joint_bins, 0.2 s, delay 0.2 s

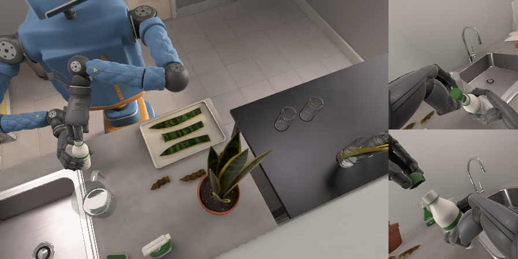R joints 42 51 -80 136 -41 -67 150, 456 -102 269, 62 71 -33, 78 -53 33, 37, tips 16 17 123, 26 69 125, 6 73 125, -15 76 121. L joints 97 13 -78 124 47 -96 101, 423 -69 398, 19 -28 -94, -97 11 -23, 23, tips 16 -24 124, 25 -65 125, 6 -62 124, -14 -43 56. Torso joints 395. Camera 893 224 1134, -45 11 -89, 27 96 -1

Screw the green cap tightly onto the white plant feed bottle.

128 128 128 128 128 128 128 59 128 128 128 128 128 128 128 128 128 128 128 128 126 127 125 127 124 129 129 21 128 128 128 128 128 128 128 128 128 128 128 128 128
